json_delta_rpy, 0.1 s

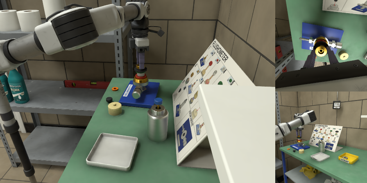R 703 297 151, 1 0 -100, 31 -95 0, 37. Base. Camera 786 -557 477, -10 88 -47, 99 11 -1

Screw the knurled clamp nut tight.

{"arm": {"position": {"x": -0.4, "y": -0.8, "z": -0.2}, "rotation": {"roll": 0.0, "pitch": 0.1, "yaw": -11.7}, "grip": 0.24}}
